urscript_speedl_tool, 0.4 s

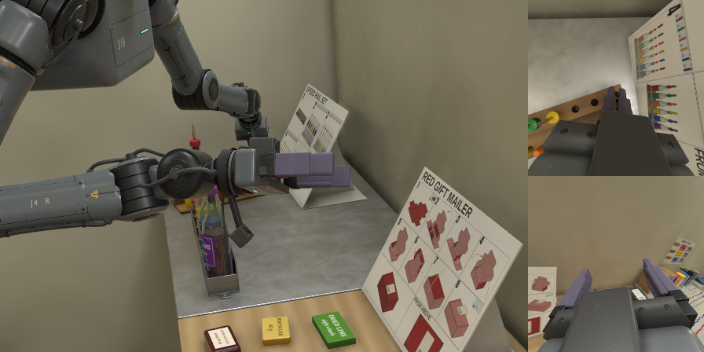R 64 324 957, 96 -3 -28, -26 -47 -84, 94. L -83 670 2235, 5 85 53, 100 0 -9, 7. Base. Camera 788, -3 32 95, 100 9 0

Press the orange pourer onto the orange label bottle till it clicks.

speedl(in_tool([0.000, 0.000, 0.000, 0.00, 0.00, 0.00]), a=5) # right
rq_move(0) # right
speedl(in_tool([0.000, 0.000, 0.000, 0.00, 0.00, 0.00]), a=5) # left
rq_move(254) # left
set_base([-0.013, -0.003, 0.026])
